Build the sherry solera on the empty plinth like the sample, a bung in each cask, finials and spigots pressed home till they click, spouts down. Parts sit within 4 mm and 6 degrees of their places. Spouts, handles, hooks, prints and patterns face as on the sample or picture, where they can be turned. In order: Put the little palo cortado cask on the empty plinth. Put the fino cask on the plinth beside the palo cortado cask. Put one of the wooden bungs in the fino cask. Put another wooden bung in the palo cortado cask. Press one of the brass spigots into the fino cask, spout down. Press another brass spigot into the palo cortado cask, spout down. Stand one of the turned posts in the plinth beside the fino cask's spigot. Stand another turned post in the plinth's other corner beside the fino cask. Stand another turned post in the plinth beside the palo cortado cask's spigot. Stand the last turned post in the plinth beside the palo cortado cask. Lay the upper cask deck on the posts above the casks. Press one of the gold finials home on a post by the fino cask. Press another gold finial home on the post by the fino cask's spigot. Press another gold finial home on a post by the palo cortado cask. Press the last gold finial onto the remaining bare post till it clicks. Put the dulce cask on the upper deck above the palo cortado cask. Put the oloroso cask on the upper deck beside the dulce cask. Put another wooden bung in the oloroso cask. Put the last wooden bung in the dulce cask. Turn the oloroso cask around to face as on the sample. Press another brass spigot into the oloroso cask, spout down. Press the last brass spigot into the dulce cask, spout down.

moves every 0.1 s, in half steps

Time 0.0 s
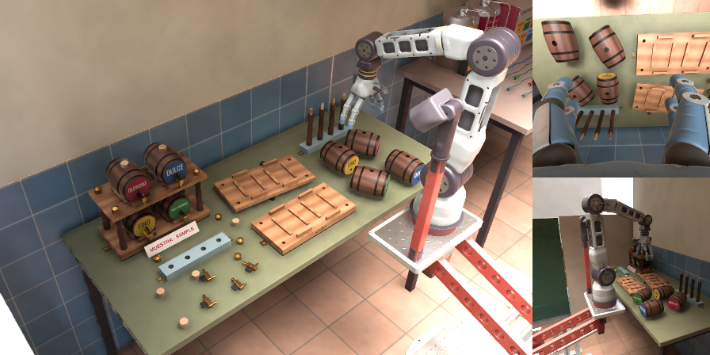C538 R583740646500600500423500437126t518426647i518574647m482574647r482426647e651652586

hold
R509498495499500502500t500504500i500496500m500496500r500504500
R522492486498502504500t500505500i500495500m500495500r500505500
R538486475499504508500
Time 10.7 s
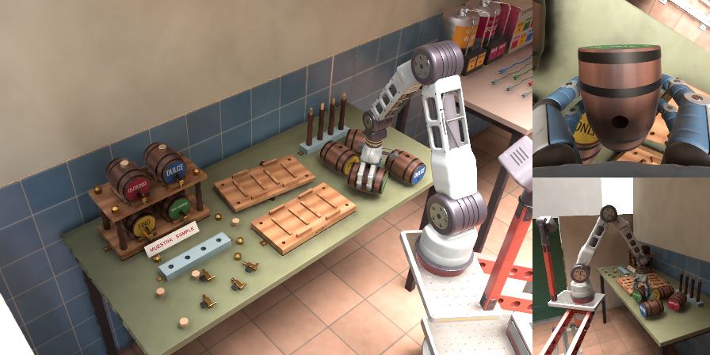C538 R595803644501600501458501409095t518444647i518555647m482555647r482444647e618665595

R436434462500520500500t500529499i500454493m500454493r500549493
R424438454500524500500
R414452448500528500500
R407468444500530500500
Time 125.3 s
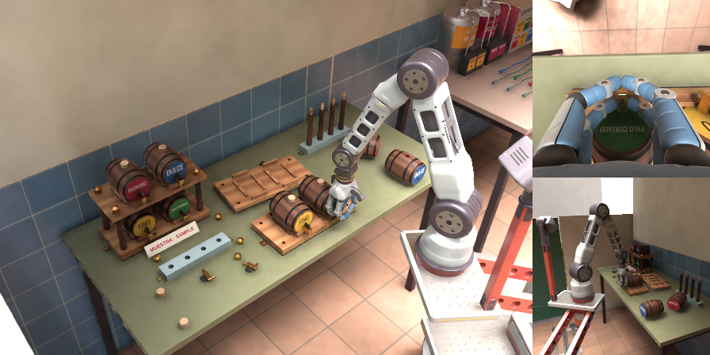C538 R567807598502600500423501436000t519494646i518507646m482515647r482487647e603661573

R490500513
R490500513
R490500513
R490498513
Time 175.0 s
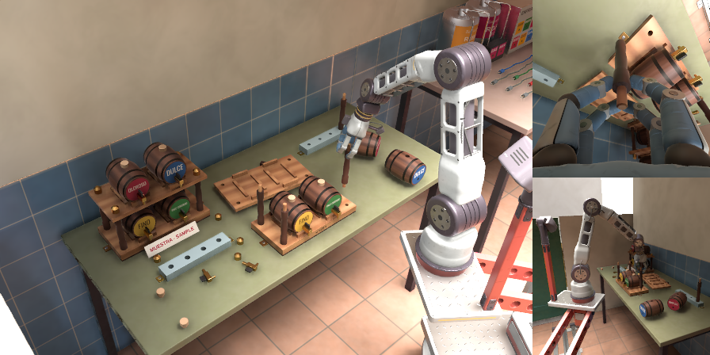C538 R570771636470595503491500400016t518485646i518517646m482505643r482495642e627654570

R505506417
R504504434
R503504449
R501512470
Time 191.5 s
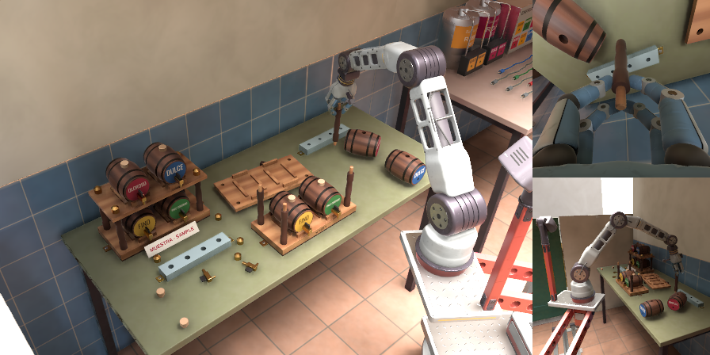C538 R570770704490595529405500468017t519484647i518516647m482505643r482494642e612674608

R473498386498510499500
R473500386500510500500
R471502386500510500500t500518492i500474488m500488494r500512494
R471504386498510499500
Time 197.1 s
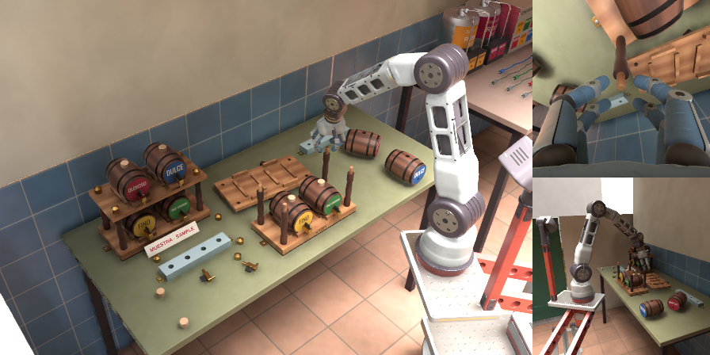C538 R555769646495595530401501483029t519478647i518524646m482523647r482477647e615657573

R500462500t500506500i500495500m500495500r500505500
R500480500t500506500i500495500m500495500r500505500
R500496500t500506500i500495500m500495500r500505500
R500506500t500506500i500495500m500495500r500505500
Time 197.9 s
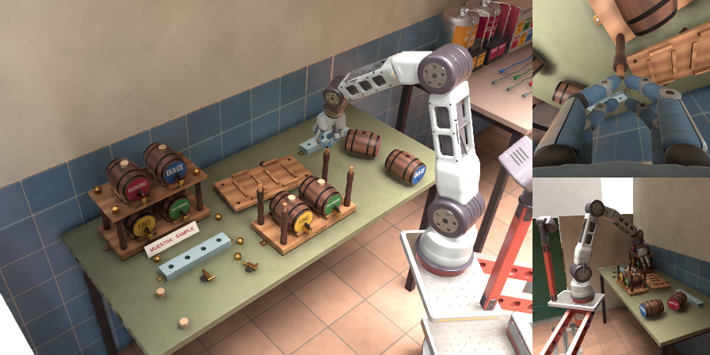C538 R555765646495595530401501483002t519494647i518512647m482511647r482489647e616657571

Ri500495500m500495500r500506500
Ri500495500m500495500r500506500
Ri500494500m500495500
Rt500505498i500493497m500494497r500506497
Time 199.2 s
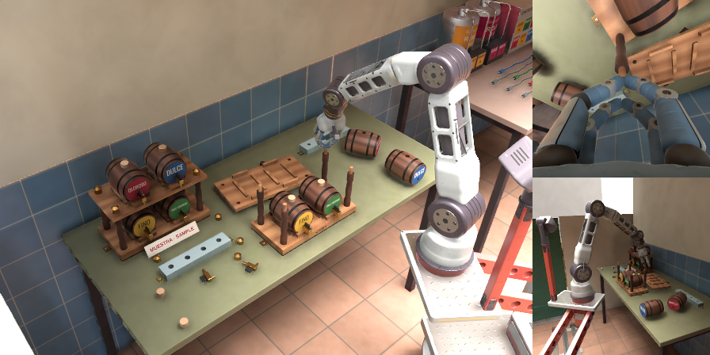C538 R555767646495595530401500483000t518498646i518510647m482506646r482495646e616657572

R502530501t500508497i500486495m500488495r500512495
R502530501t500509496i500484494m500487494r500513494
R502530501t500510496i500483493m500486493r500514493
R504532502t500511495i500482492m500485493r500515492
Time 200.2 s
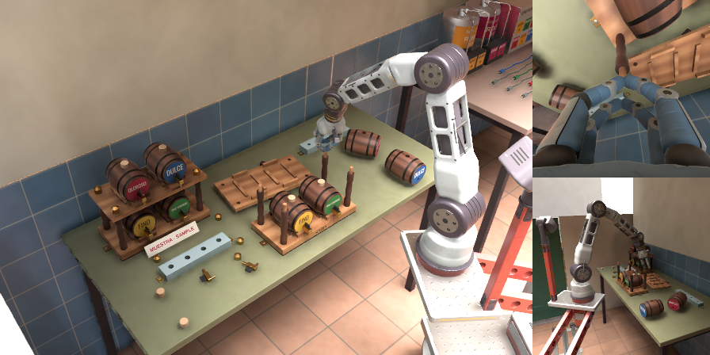C538 R555770646495595530401500483000t518499646i518510647m482505646r482495646e614658573

R501506498t501516491i500472486m500477487r500523486
R501502498t501517491i500471485m500476486r500525486
Rt500518490i500470484m500475485r500526485
Rt500519489i500470483m500474484r500527484
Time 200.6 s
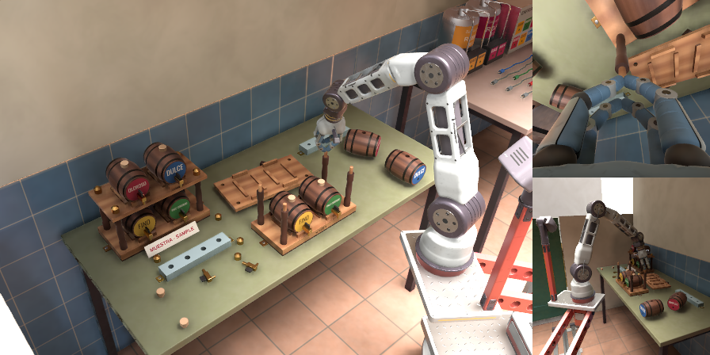C538 R555770646495595530401500483000t518498646i518510647m482505646r482495646e615658573

Rt500520488i500469482m500472483r500528483
Rt500521488i500468481m500471482r500529482
Rt500522487i500467480m500470481r500530481
R503504499t500522486i500466479m500469480r500531480
R505504498t500523486i500464478r500532479
R505504498t500524485i500463477m500467478r500533478
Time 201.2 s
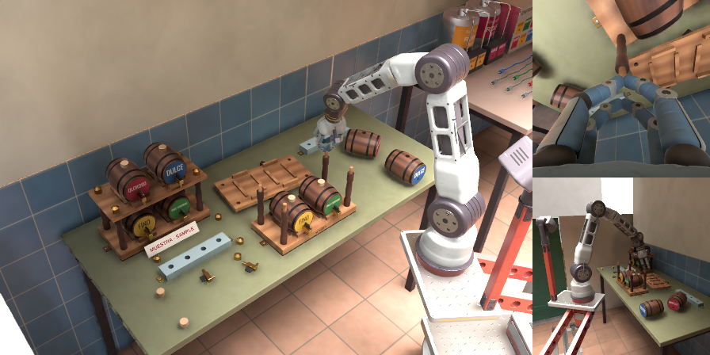C538 R556770646495595530401500483000t518498646i518510647m482505646r482496646e615657573

Rt500525484i500463476m500467477r500533477
Ri500462474m500466476r500534475
Rt500526482i500461473m500465475r500535474
Rt500527482i500460472m500464474r500536474
R500498500t500522486i500465477m500469479r500531479
R500484500t500500496i500488492m500492493r500507493
R488476501500502500500t500477500i500517499m500522500r500478500
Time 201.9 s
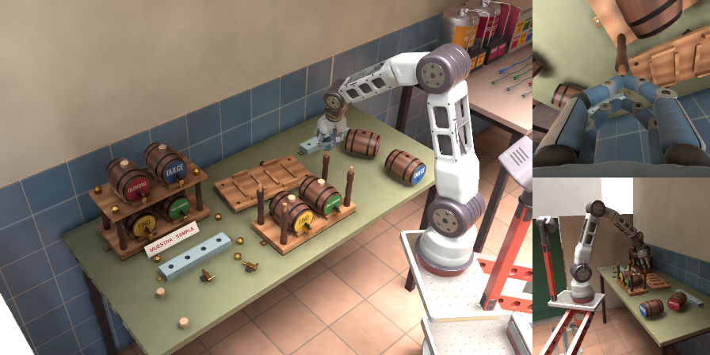C538 R556768646495595530401500483000t518496645i518507645m482506645r482494645e615657572

R471480502497508503500t500470501i500530501m500533501r500467501
R451492506494516504500t500471502
R437496509493522506500t500483500
R427500511492528507500t500492500
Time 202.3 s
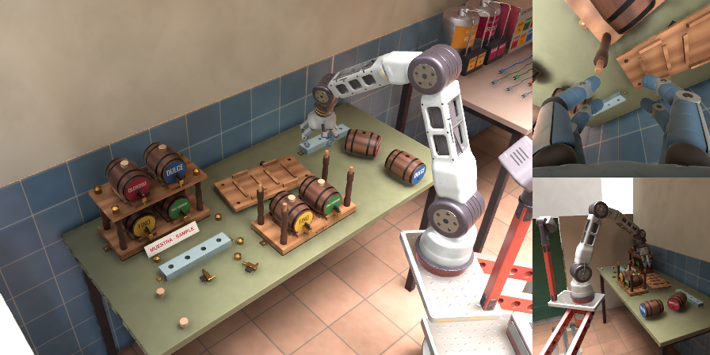C538 R546766647496596527400497495057t518464647i518536647m482537646r482464647e611659575

R423506511490534508500m500502500
R423514511488536508500
R428522509489536506500
R434528510489536506500
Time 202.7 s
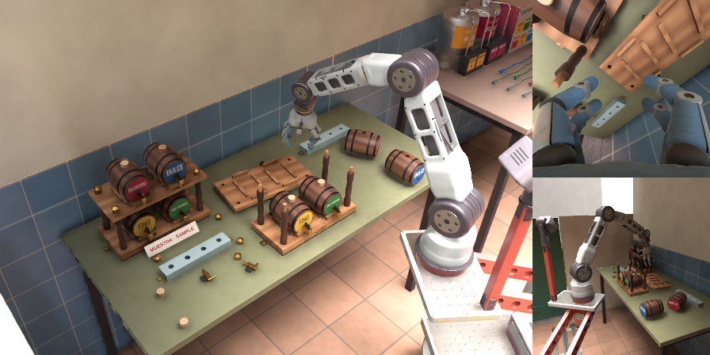C538 R531769649498598520402494521059t518462647i518538647m482538646r482463647e599665582

R439536508490538507500
R444542507490538507500
R448546507489538506500
R453552507489538506500
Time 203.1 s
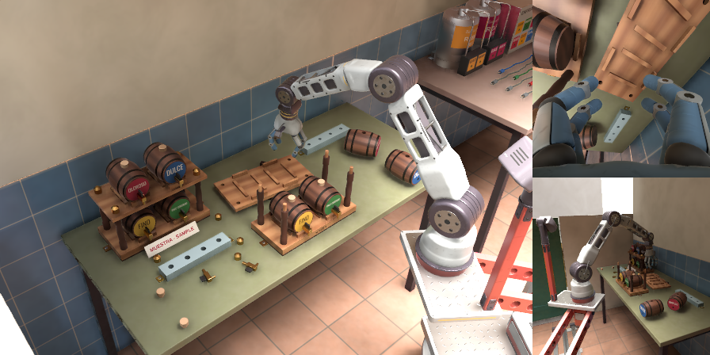C538 R520777650499599513412493546060t518462647i518538647m482538646r482463647e589674589

R457556507489538504500
R460558506490536502500
R460562506490536502500
R458562505490536502500
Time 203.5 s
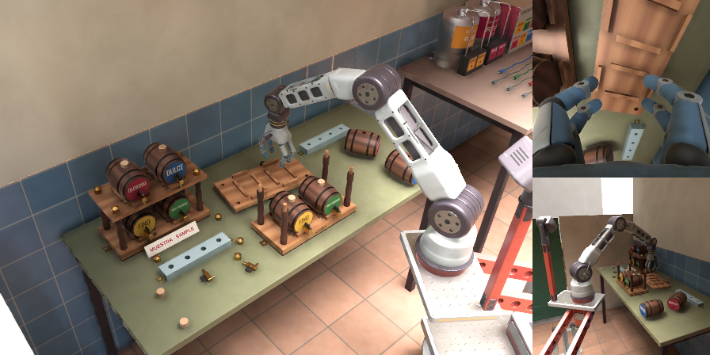C538 R512789651500600507427495568060t518462647i518538647m482538646r482462647e579684595

R460562506490534502500
R462558507493530501500
R466552507494524499500
R470544504496518500500
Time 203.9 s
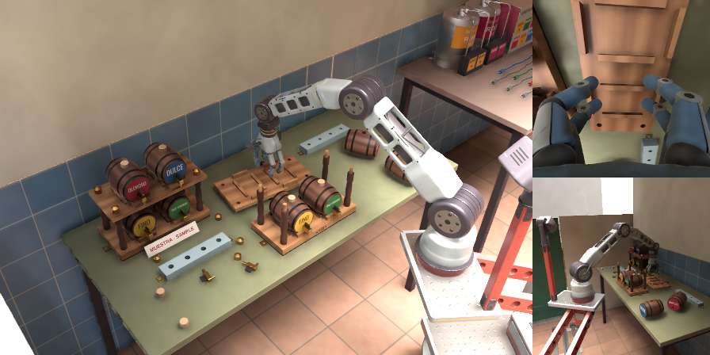C538 R504800652501600501442500581060t518462647i518538647m482538646r482462647e571695600

R479534503497514501500
R486520502497508501500
hold
hold
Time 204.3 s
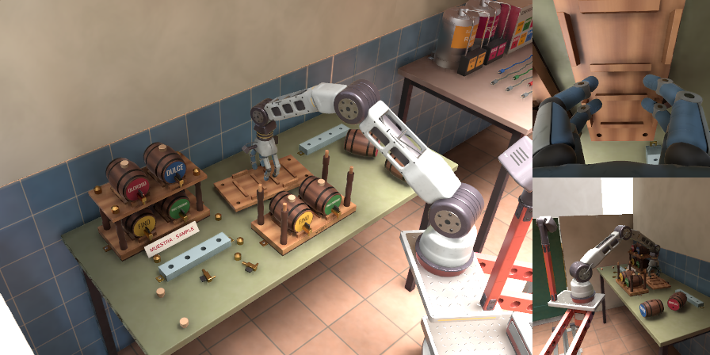C538 R501804653501600500446501584060t518462647i518538647m482538646r482462647e568700602

hold
R500502500
hold
hold
Rt500496500i500504500m500504500r500496500
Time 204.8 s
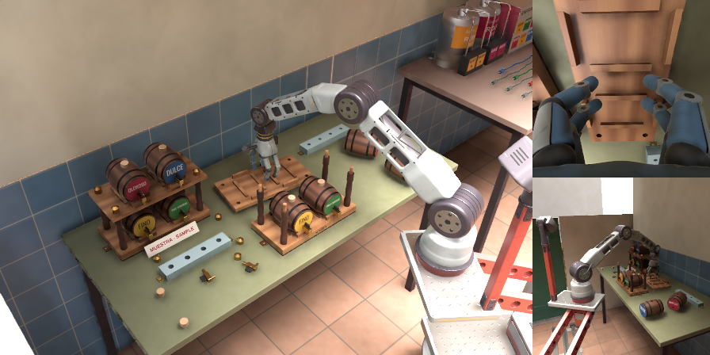C538 R501804653500600500446501584060t518462647i518538647m482538646r482462647e568700602

Rt500480501i500520501m500520501r500480501
Rt500458495i500543494m500542495r500457495
Rt500448484i500553485m500554485r500445485
Rt500459481i500544481m500544482r500455481
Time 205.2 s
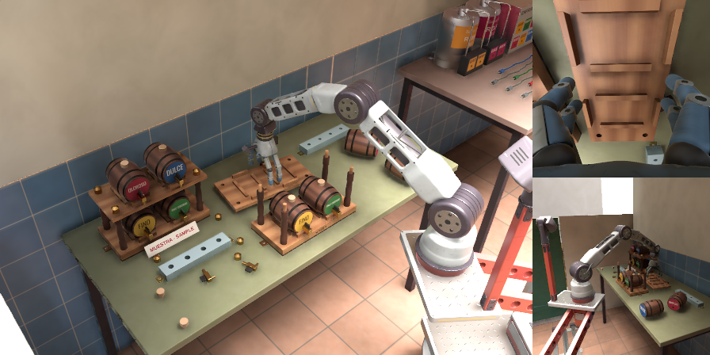C538 R501804653500600500446501584126t518421642i518577643m482577643r482422644e569700602

Rt500478485m500526485
Ri500511492m500510492
hold
hold
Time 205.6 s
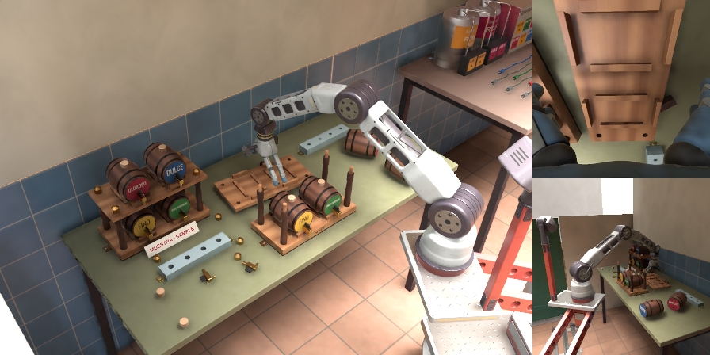C538 R501804653500600500446501584126t518399627i518602629m482601629r482398629e569700602

Rr500500499
R500506500
R500516500
R500524500
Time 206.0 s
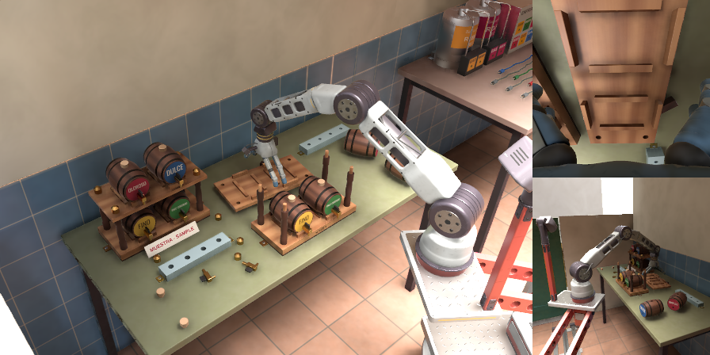C538 R501806653500600500446501584126t518399627i518602629m482600630r482399629e568701602

R500524500
R500518500
hold
hold
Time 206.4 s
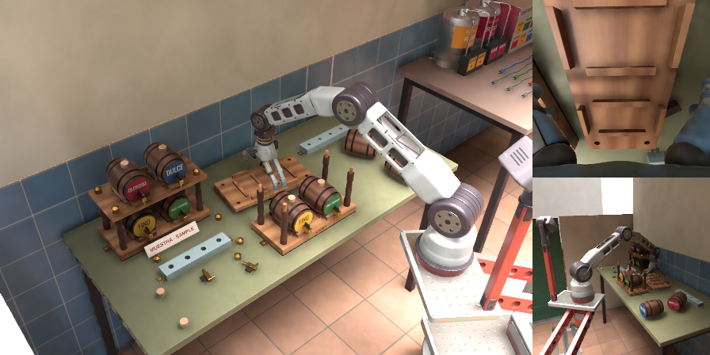C538 R501809653500600500446501584126t518399627i518602629m482600630r482399629e567702603

hold
R501508498
R501518498
R501530498
R500534500
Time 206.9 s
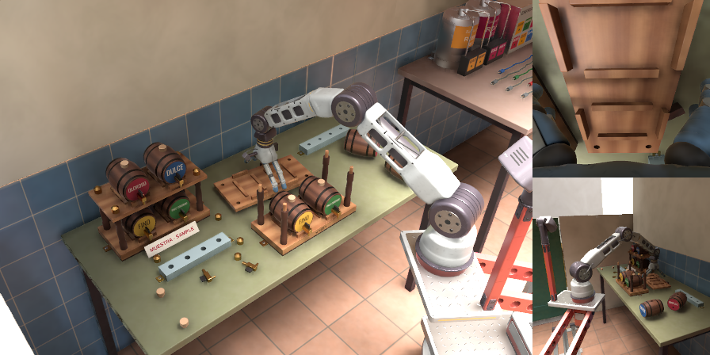C538 R502812653501600500446501584126t518399627i518602629m482600630r482399629e567704603

R500534500
R500528500
R502520501
R500512500
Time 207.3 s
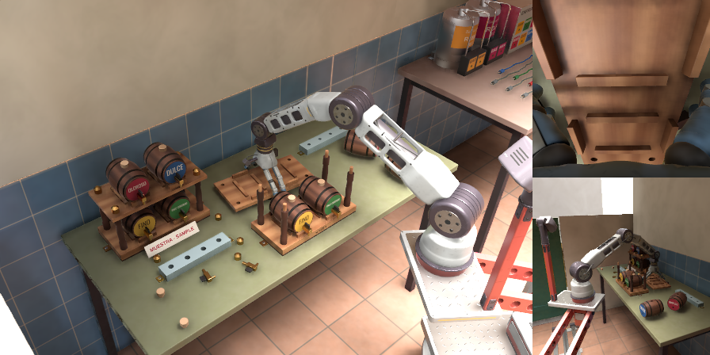C538 R502818653501600499446501584126t518399627i518602629m482600630r482399629e565706605

hold
R500502500
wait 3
Rt500504503i500496503m500496503r500504503
Rt500507506i500492505m500492505r500508505
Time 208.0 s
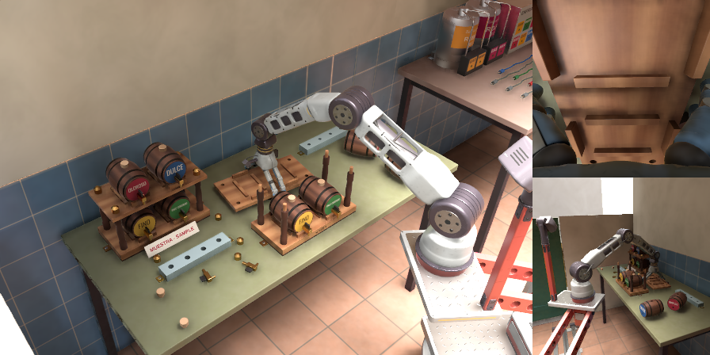C538 R502819653500600500446501584126t518400628i518601629m482600630r482400630e565707605

Rt500510508i500489507m500489507r500511507
Rt500510509i500488508m500488508r500512508
Rt500501501i500498501m500499501r500501501
Rt500507503i500487507m500486507r500514507
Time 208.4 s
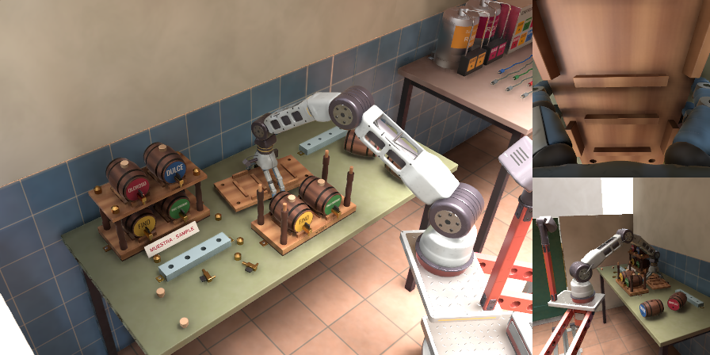C538 R502818653500600500446501584126t518408635i518593635m482593635r482407635e565707605

Rt500518508i500470513m500469513r500531513
Rt500526510i500458515m500457514r500543514
hold
Rr500542514
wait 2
R502484496
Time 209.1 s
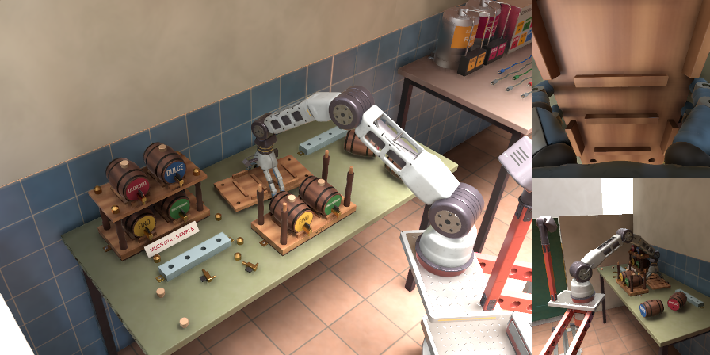C538 R502818653500600500446500584126t518411636i518591636m482591636r482409636e565706605

R505462494
R508432488
R512412483500498500500
R516392479500496500500
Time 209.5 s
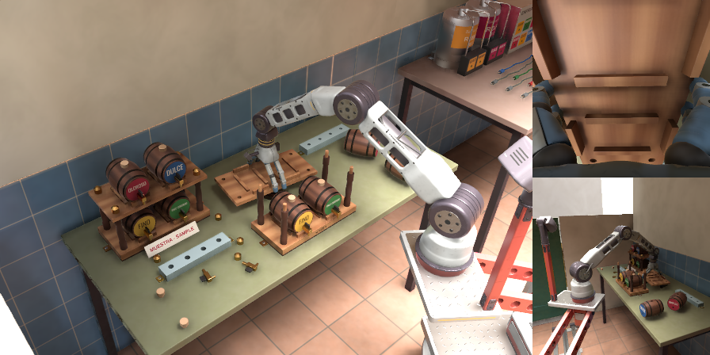C538 R503807650500600500445500584126t518411636i518591636m482590636r482409636e569699601

R519384478500494500500
R518382475500494500500
R519384473
R523386469500496500500
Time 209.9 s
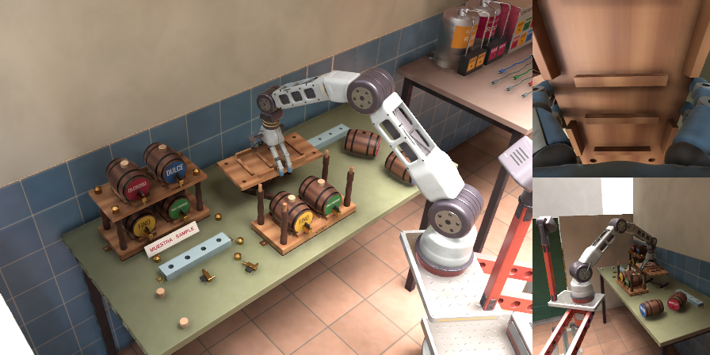C538 R507785646500600500442500582126t518411636i518591636m482590636r482409636e577685594

R530390463500494500500
R537408453500494500500
R544428443501494498500
R554454430499494497500
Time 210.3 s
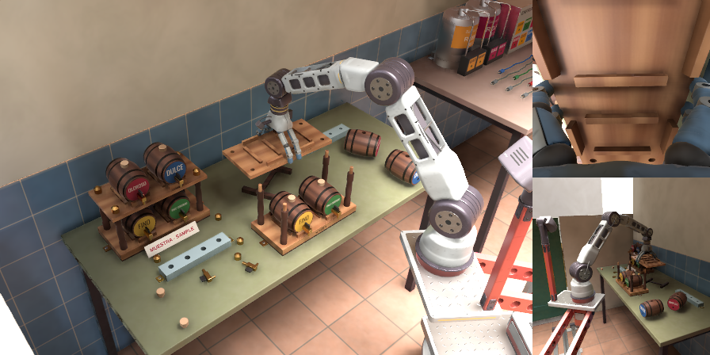C538 R514766636500600501439499579126t518411636i518591636m482590636r482409636e587673585

R562474423
R567494416498496499500
R568504414500496500500
R562510423500496500500
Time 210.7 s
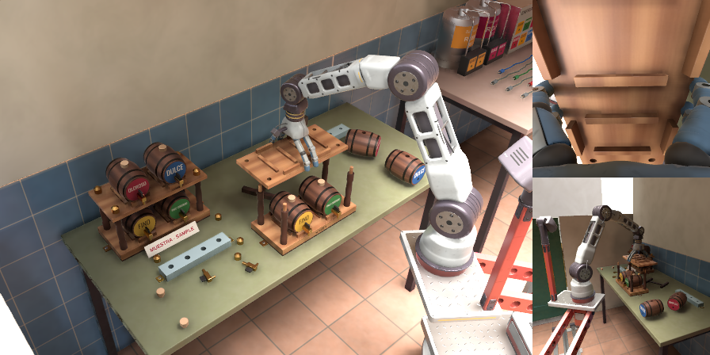C538 R527764620500600500437500577126t518411636i518591636m482590636r482409636e600663574

R554510434
R541510448498498499500
R532510459
R517518477
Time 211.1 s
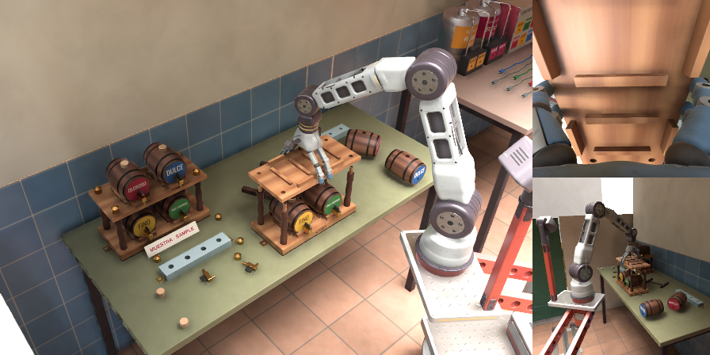C538 R536767609500600500436500576126t518411636i518591636m482590636r482409636e607658567

R508520493
R500516500
R500504500
hold
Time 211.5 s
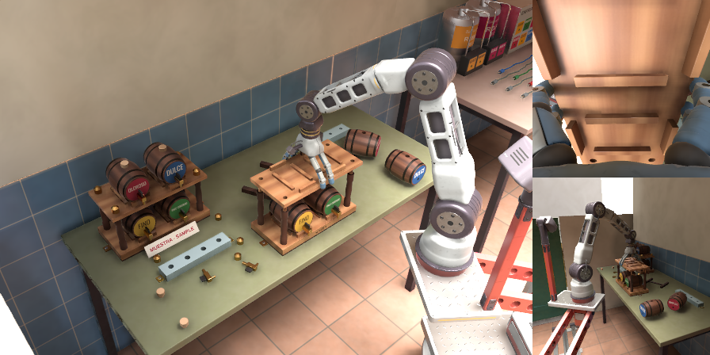C538 R537770607500600500436500576126t518411636i518591636m482590636r482409636e607659568

hold
hold
R499504502
R499512502500498500500
hold
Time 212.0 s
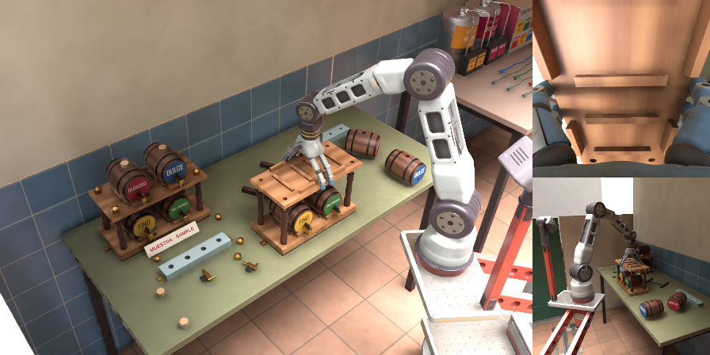C538 R537772608500600500435500576126t518411636i518591636m482590636r482409636e606659568

R502504501
Rt500524509i500461513r500543513
R500498500
hold
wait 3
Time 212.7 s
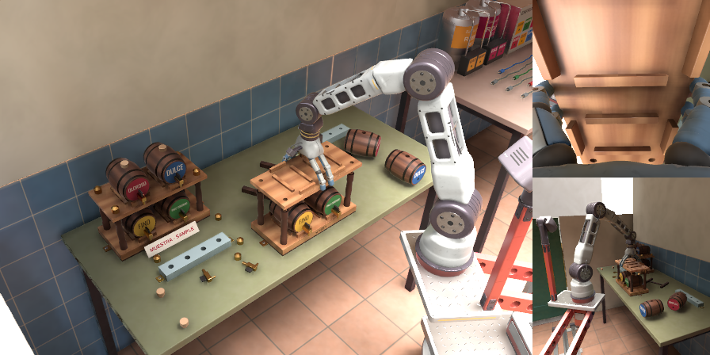C538 R537772608500600500435500576126t518411636i518591636m482591636r482410636e606659568

R501498498501502498500
hold
hold
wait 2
R502500501499500502500
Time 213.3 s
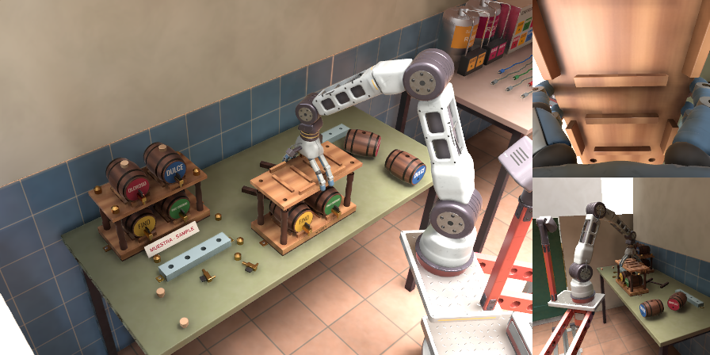C538 R537772607501600500436501576126t518411636i518591636m482591636r482410636e605659568

R502502501
R502502501
R500504500
R500504500
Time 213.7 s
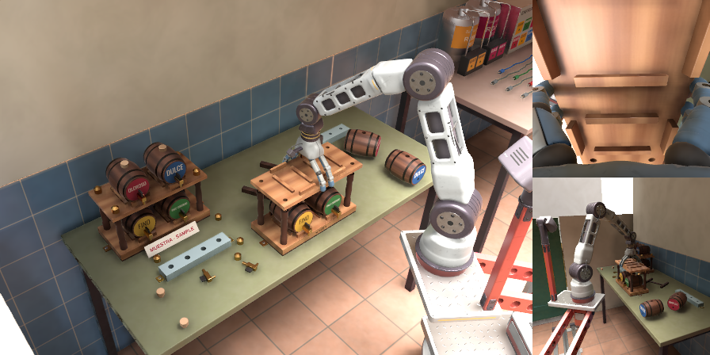C538 R537773608500600500436500576126t518411636i518591636m482590636r482410636e605659568

R500504500
R500502500
R500502500
hold
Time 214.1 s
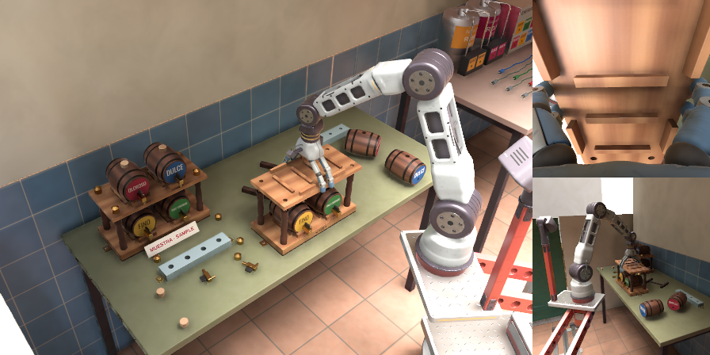C538 R537774608500600500436500576126t518411636i518591636m482590636r482410636e605659569

hold
hold
R498492499504500495500
R498484499505500494500
R498482499
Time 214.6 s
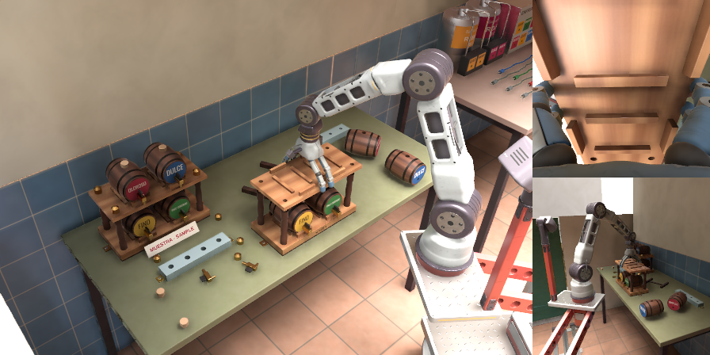C538 R537773607502600502436500576126t518411636i518591636m482590636r482410636e605659568

R500488500502498496500
R500492500
hold
hold
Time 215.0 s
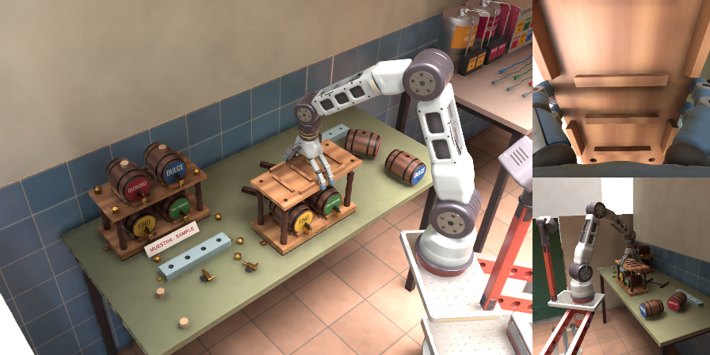C538 R537771608503600502435500576126t518411636i518591636m482590636r482410636e605659568

hold
R500502500497502503500
R500504500496502505500
R500506500
R500504500
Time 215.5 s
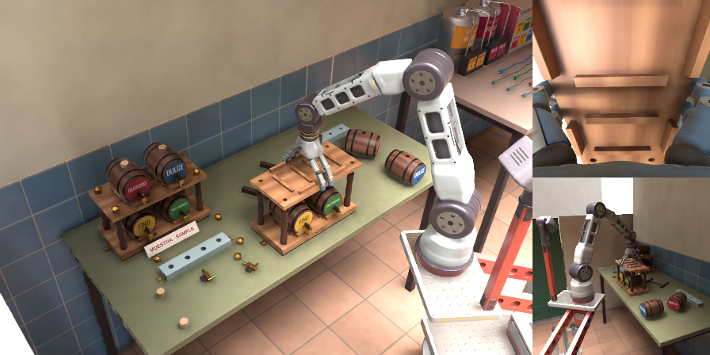C538 R537772608501600500435500576126t518411636i518591636m482590636r482410636e605659568

R500506500
R500504500
R500504500
R502504501
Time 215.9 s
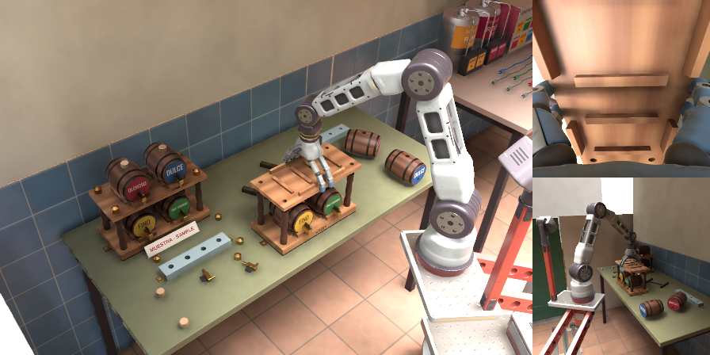C538 R537774608501600500435501576126t518411636i518591636m482590636r482410636e605660569

hold
hold
hold
R500502500
R500510500
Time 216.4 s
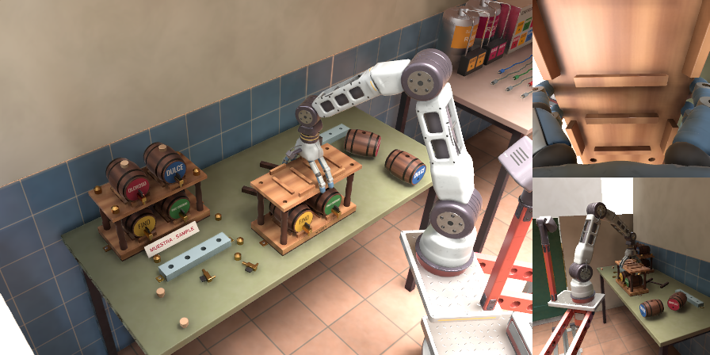C538 R537774608501600500435500576126t518411636i518591636m482590636r482410636e604660569

R500514500
R501514498
R500512500t500525509i500462513
R500512500
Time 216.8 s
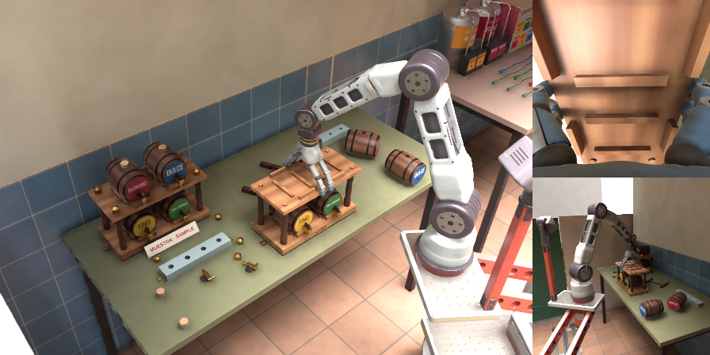C538 R537778608501600500436501576126t518411636i518591636m482591636r482410636e603660570

R500510500
R501508498
R500506500
R500504500
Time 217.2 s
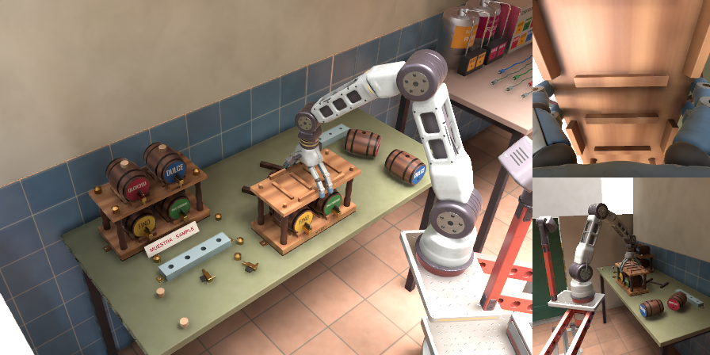C538 R537780608501600501436500576126t518411636i518591636m482591636r482410636e602661570

hold
hold
R500502500
R500500500
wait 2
R500502500t500512506i500482509m500480510r500521510
Rt500501500i500500501m500500501r500500501
Rt500500499i500501500m500501500r500499500
Rt500499499i500500499m500500499r500500499
Ri500499500r500500499
Rt500499499i500500499m500500499
Rt500495496i500505497m500505497r500495497
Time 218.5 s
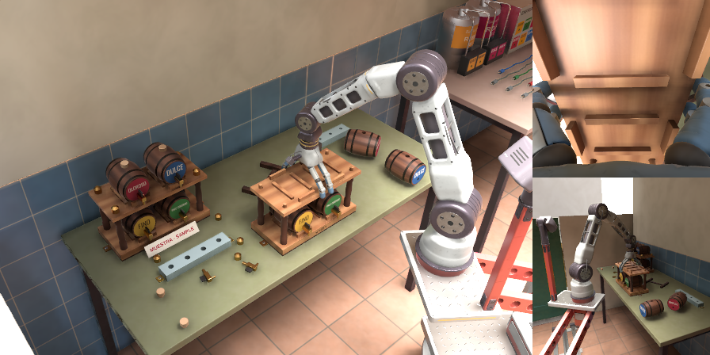C538 R537780608501600500436500576126t518408633i518594634m482593634r482407634e602661570

Rt500490492i500509494m500510494r500490494
Ri500510493m500510493r500489493
Rt500495497i500506496m500505497r500494496
Ri500503498m500501499r500499499
Rr500501501
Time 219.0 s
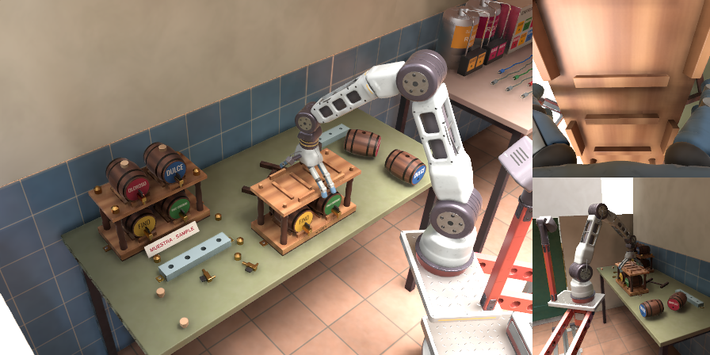C538 R537780608501600500436501576126t518399627i518603628m482601629r482397628e602661570

Ri500499501
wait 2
R500488500
R500478500
R500468500
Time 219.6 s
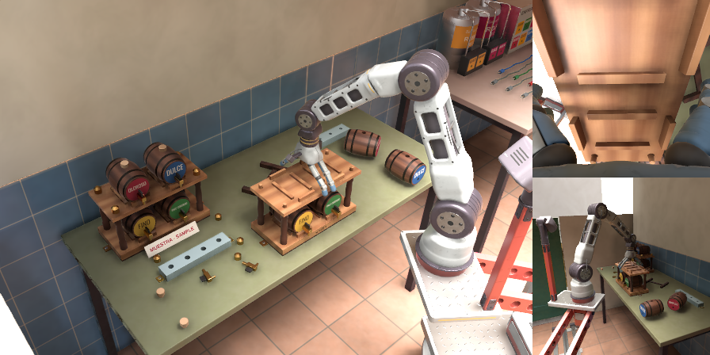C538 R537777607501600500436501576126t518399627i518602629m482601629r482397628e603660570

R500470500
R500478500
R500492500
hold
hold
